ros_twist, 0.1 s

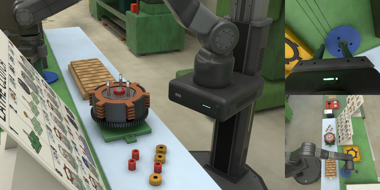R 585 -358 21, -1 0 -100, -76 -65 1, 55. Base. Camera 1024 593 429, -64 -64 -43, -71 70 0

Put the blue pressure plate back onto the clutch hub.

twist: {linear: {x: -0.001, y: -0.002, z: -0.009}, angular: {x: 0.00, y: 0.00, z: 0.00}}
gripper: {position: 0.055}
cmd_vel: {linear: {x: 0.000, y: 0.000}, angular: {z: 0.00}}
